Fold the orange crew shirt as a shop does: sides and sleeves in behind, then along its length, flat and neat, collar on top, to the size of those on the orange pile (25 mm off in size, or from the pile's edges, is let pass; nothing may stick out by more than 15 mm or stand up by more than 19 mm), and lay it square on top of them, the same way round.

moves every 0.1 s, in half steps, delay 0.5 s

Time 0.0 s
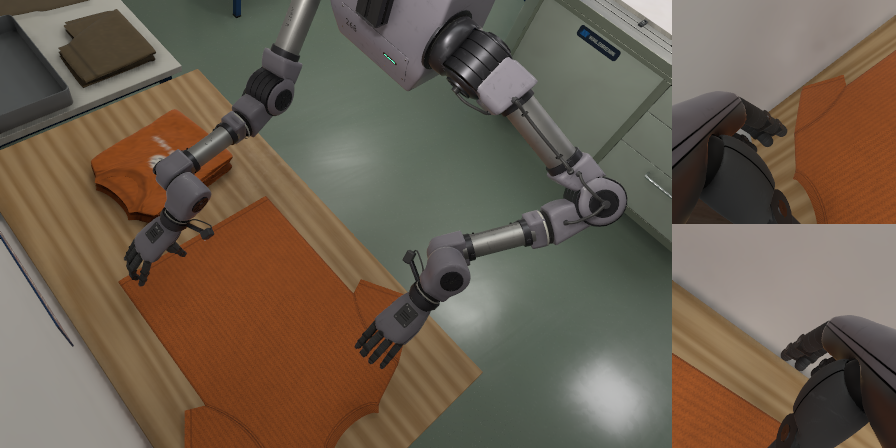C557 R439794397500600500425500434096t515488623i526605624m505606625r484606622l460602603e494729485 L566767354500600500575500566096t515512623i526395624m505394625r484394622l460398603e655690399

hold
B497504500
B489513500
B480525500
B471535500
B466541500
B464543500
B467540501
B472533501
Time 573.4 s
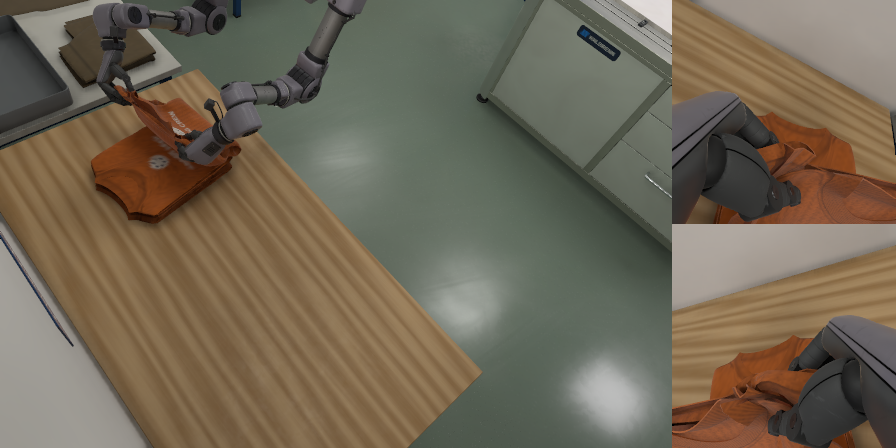C557 R396788521569554451428543446005t510532625i521551626m505552626r489551623l472548610e439778610 L437787488439554557539458582003t512465625i521447626m505447627r489451622l472452609e515778548

R520500526 L520500524 B516500500
R518500526 L520500524 B516500500
R518500526 L520500524 B516500500
R518498524 L518500522 B515500500
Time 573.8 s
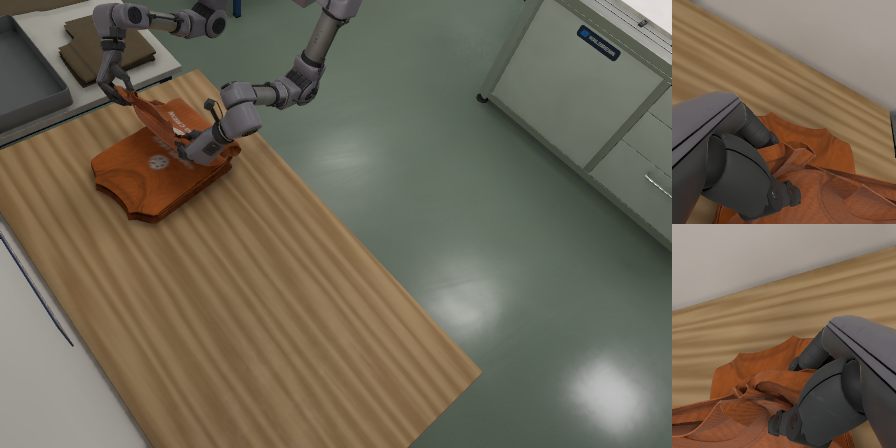C557 R396788521569554451428543446005t510532625i521551626m505552626r489551623l472548610e439780609 L437787488439554557539458582003t512465625i521447626m505447627r489451622l472452609e514781548

R518498522 L518500522 B515500500
R518500522 L520500524 B515500500
R516500522 L518500522 B514501500
R514500520 L516500520 B513501500
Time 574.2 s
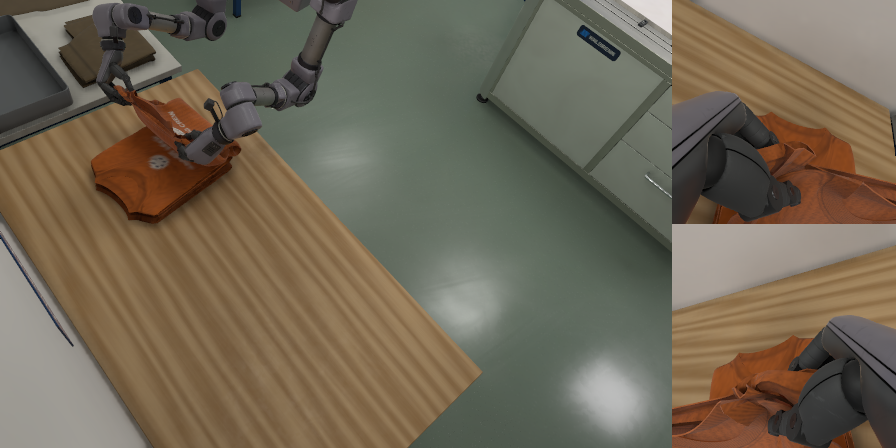C557 R395788521569554451428543446005t510532625i521551626m505552626r489551623l472548610e439782608 L437787488439554557539458582003t512465625i521447626m505447627r489451622l472452609e513782548

R516500520 L516500518 B512500500
R512500518 L514500516 B511500500
R510500518 L512500516 B511500500
R512500516 L514500516 B511500500
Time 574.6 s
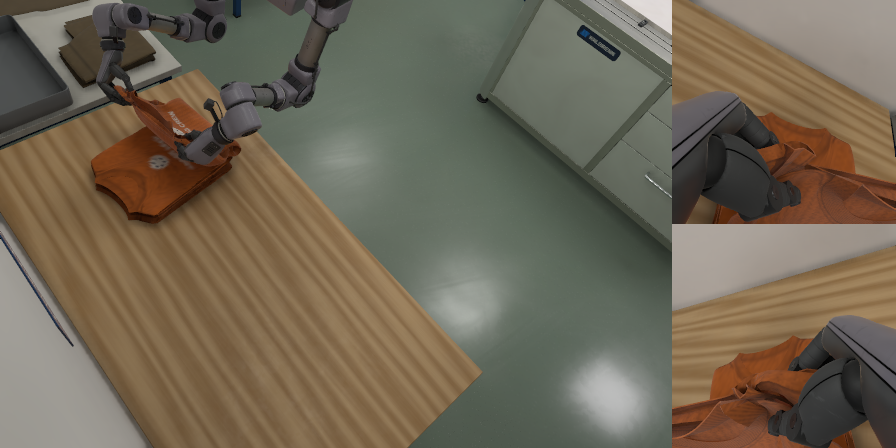C557 R395788521569554451428543446005t510532625i521551626m505552626r489551623l472548610e439783607 L437788488439554557539458582003t512465625i521447626m505447627r489451622l472452609e512783548

R512500514 L512498514 B509500500
R510500514 L510498512 B508500500
R508500512 L510500512 B507500500
R506500510 L506500510 B506500500
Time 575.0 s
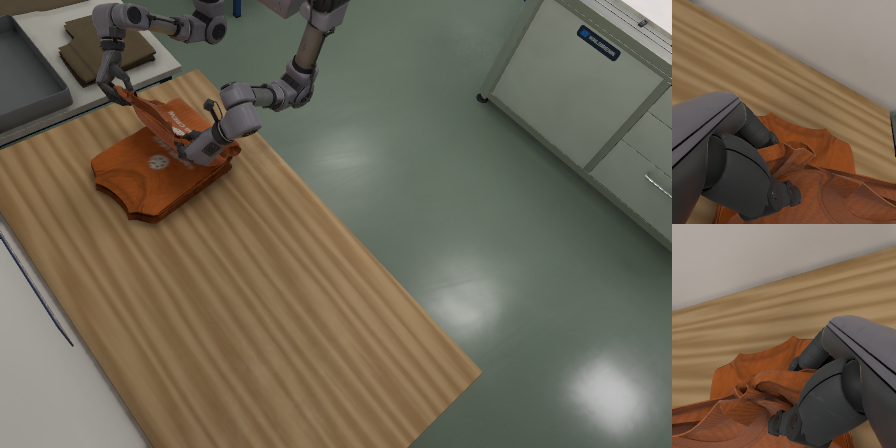C557 R395788521569554452428543446005t510532625i521551626m505552626r489551623l472548610e439783606 L437788488439554557539458582003t512465625i521447626m505447627r489451622l472452609e511783548

R506498508 L506500506 B505500500
R506498506 L506500506 B505500500
R504500504 L504500504
R500500504 L502500502 B502500500
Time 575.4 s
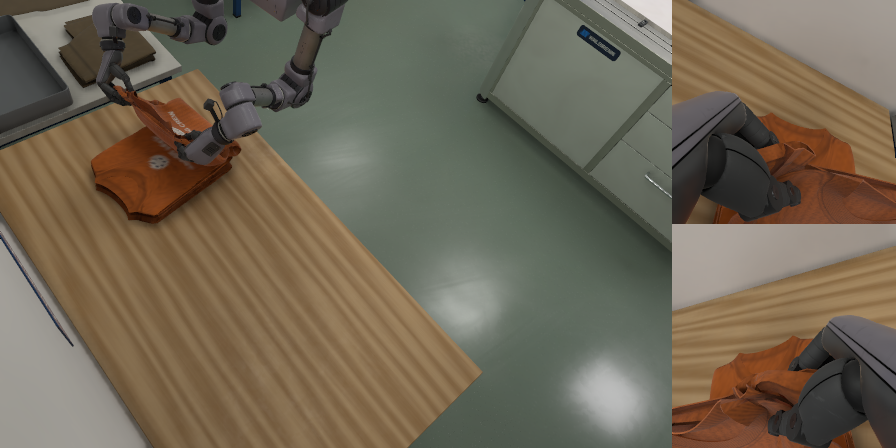C557 R395788521569554451428543446005t510532625i521551626m505552626r489551623l472548610e440784605 L437787488439554557539458582003t512465625i521447626m505447627r489451622l472452609e510784548

hold
L502500502
R500500500
hold
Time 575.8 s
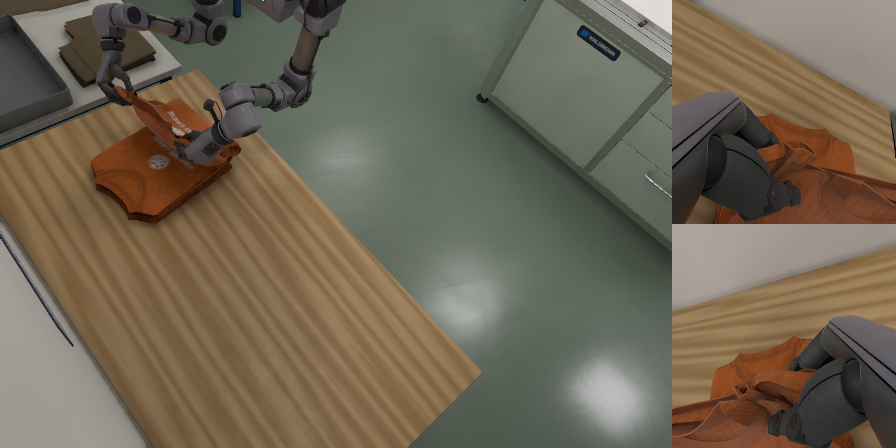C557 R395788520569554451428543446005t510532625i521551626m505552626r489551623l472548610e440784604 L436787487439554557539458582003t512465625i521447626m505447627r489451622l472452609e509784548

hold
L500500498
hold
hold
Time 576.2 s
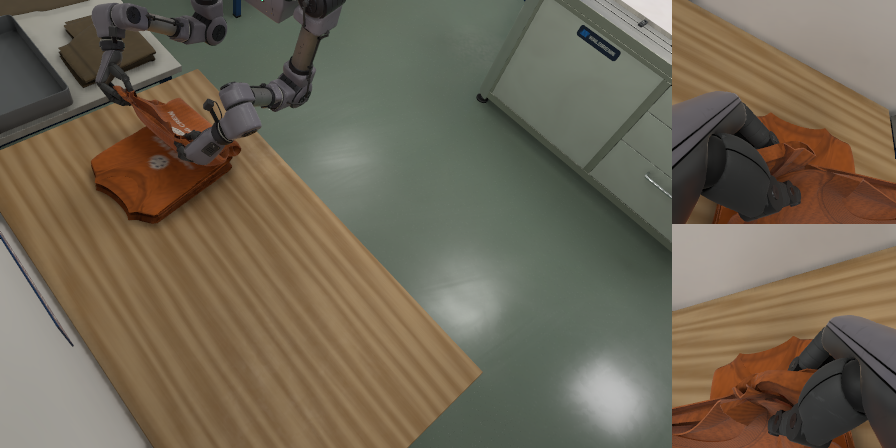C557 R395788521569554452428543446005t510532625i521551626m505552626r489551623l472548610e440784605 L436787488439554557539458582003t512465625i521447626m505447627r489451622l472452609e510784548

L500500500
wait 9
R494512492506502498500 L494512490504498496500
R486524482510502496500 L486524482508496490500
R482526476512504494500 L482526476508496488500
R482526480512504494500 L482526478508496490500
R486528482512504494500 L486528480508496490500
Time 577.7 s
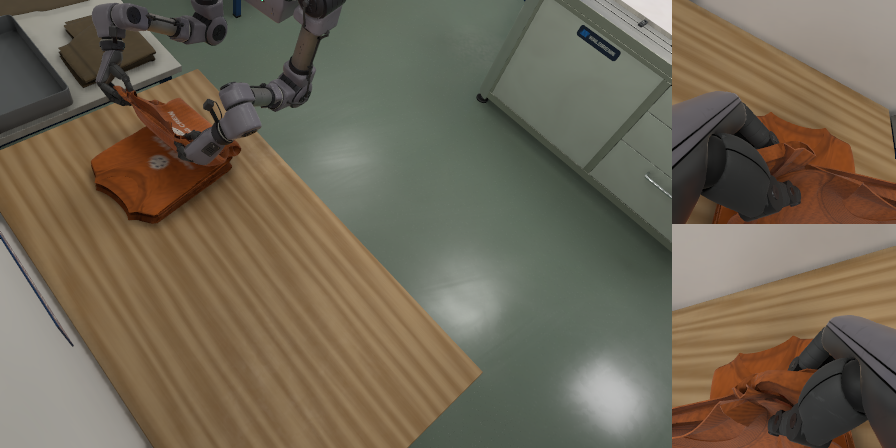C557 R395788521569554452428543446005t510532625i521551626m505552626r489551623l472548610e440784605 L436788488439554557539458582003t512465625i521447626m505447627r489451622l472452609e509784548

R484528480512504494500 L486528478508496488500
R482526478512504496500 L484526478508496488500
R482526480514504496500 L484528480508496488500
R486524484512502494500 L488524482508496490500
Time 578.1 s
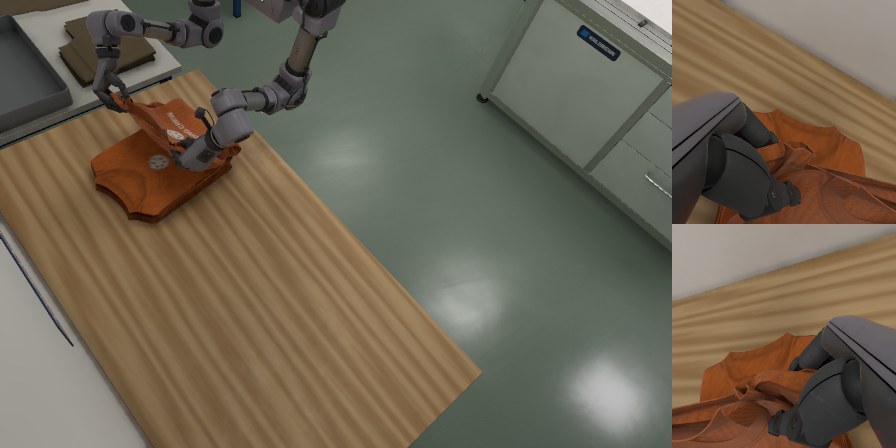C557 R392793517570555454429550451005t510532625i521551626m505552626r489551623l472548610e437783600 L433793484441555559534450580003t512465625i521447626m505447627r489451622l472452609e505783544

R488522486512502494500 L488520484508496490500
R488522486514502494500 L488522484508498488500
R486524482516504494500t510542481 L486526482510498486500
R484526480516504492500 L486528480510496486500
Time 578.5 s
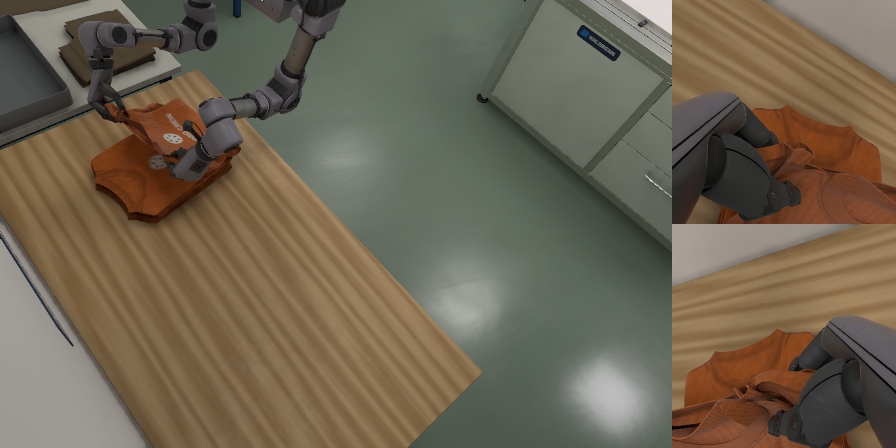C557 R389799512571556458430557458005t510532625i521551626m505552626r489551623l472548610e433782594 L430799479444556561527442577003t512465625i521447626m505447627r489451622l472452609e501782539

R484528482516502492500 L486526482510496486500
R486524486514502494500 L488524484510498488500m500513493
R490518486512502496500 L490520486508498490500
R494510492508502498500 L496510490504498494500
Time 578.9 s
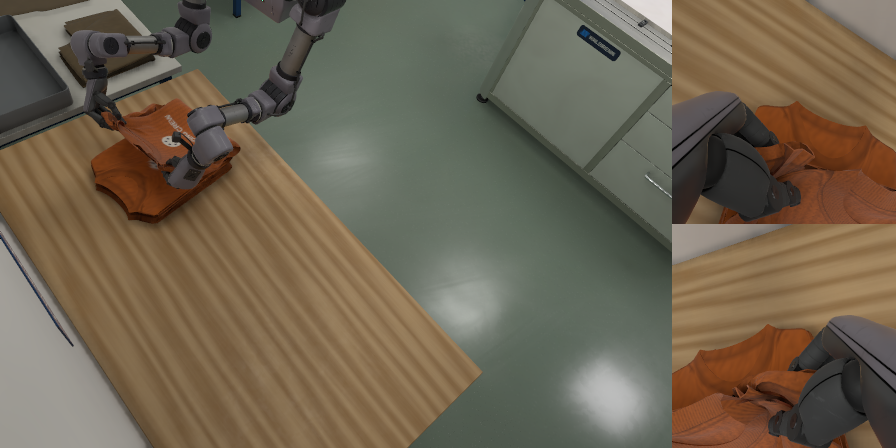C557 R387804510573556462432564464005t510532625i521551626m505552626r489551623l472548610e429781591 L427804476447556564521436574003t512465625i521448626m505447627r489451622l472452609e498781535

L498502498
hold
hold
hold
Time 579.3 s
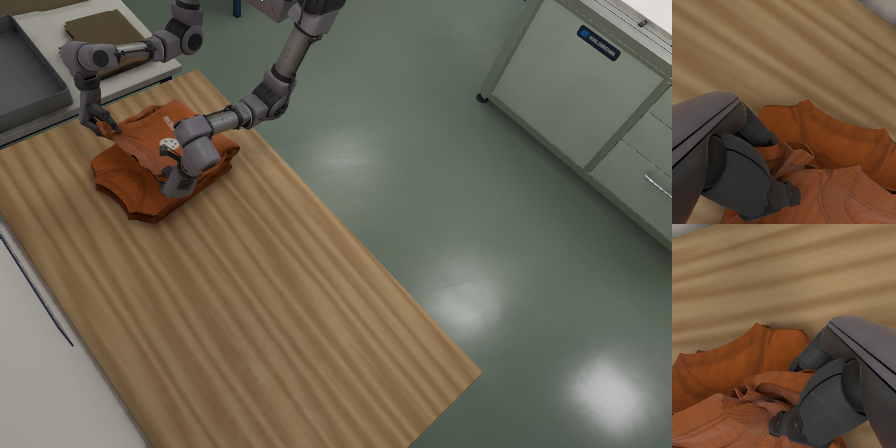C557 R383810506576556467436572473005t509531625i521550626m505552626r489551623l472548610e423778583 L424810473452556568513428568003t512465625i521448626m505447627r489451622l472452609e492779527

hold
hold
hold
hold
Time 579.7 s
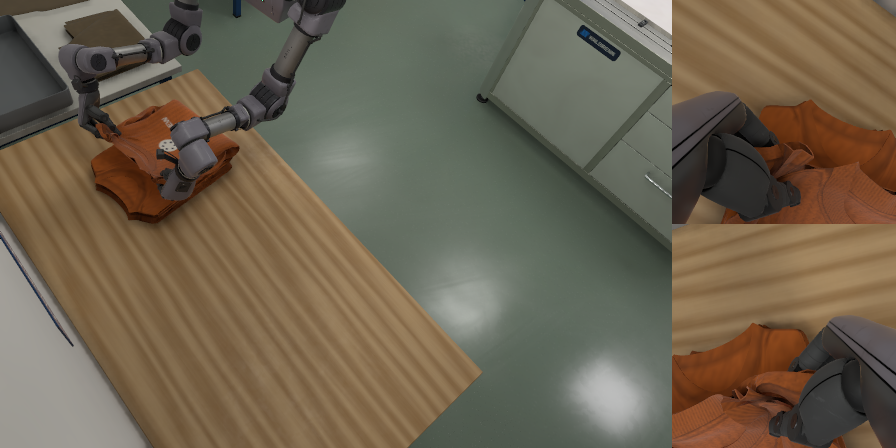C557 R383810506576556467436572474005t509531625i521550626m505552626r489551623l472548610e423778583 L424810472452556568512428568003t512465625i521448626m505447627r489451622l472452609e492778527

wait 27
R494510492504500496500 L496508492504500494500
R488518486510500494500 L490518484508500490500
R484520482512502494500 L484520478508500490500
R488520482510502494500 L486520480508498492500
R490522484512502494500 L488520484508498490500
R488520486512500494500 L488518484508498490500
R488512488508500496500 L490512484506500494500
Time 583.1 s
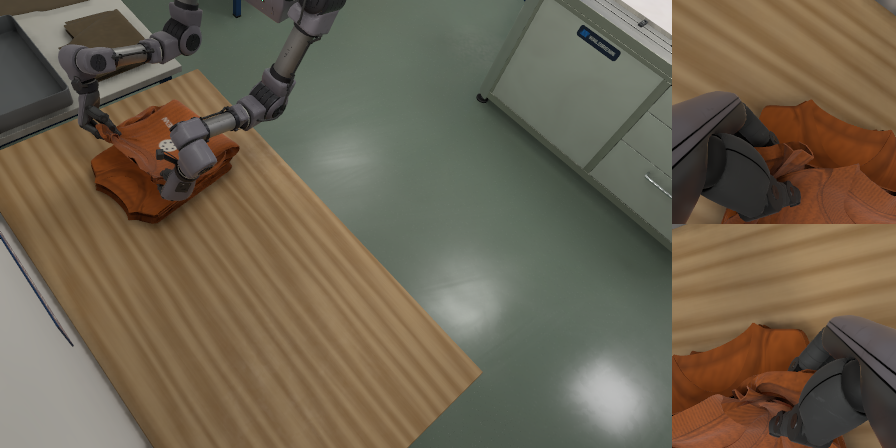C557 R383811505577556468436573475005t509531625i521550626m505552626r489551623l472548610e422778582 L424811472453556568511427567003t512465625i521448626m505447627r489451622l472452609e491778526

R492508492506502498500 L494510488504500496500
R496508494506502498500 L496508492502500494500
R494506492504500498500 L494508490502498494500
R492508492506500496500 L490508488504498496500
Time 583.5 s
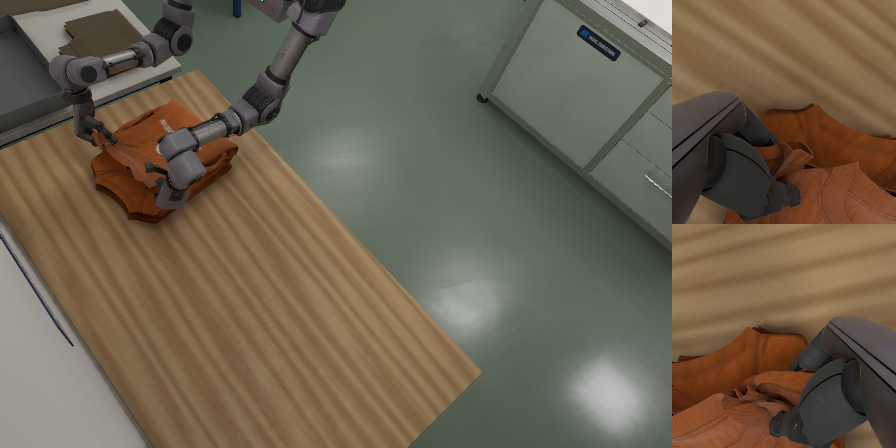C557 R381816502579554472440578482005t509531625i521550626m505552626r489551623l472548610e417775577 L421816468456554572505422562003t512465625i521448626m505447627r489451622l472452609e487774519

R492508492506500496500 L492508488506500496500
R492508490506500496500 L492508488506500494500
R492508492506500498500 L492508488504500494500
R492508494506500498500 L494506490502500496500
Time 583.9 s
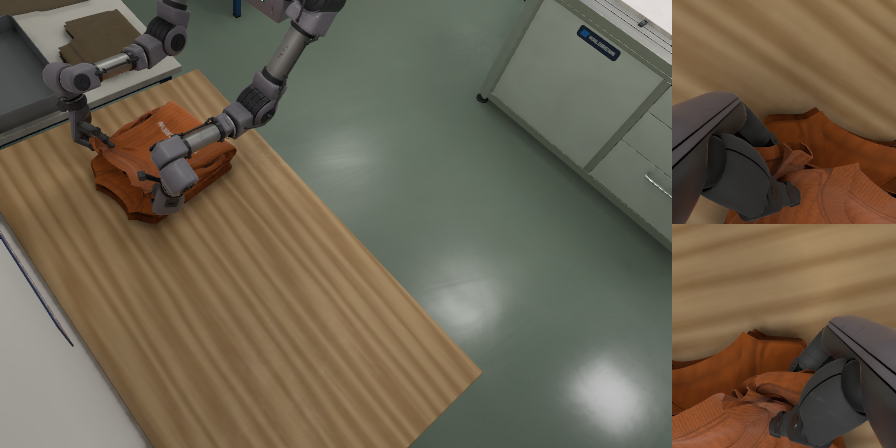C557 R379819499581553475442581487005t509531625i521550626m505552626r489551623l472548610e413771573 L419819466459554574501419559003t512465625i521448626m505447627r489451622l472452609e484771514

R494506494 L496506494502500496500
L498504496
R498500498502502500500
hold
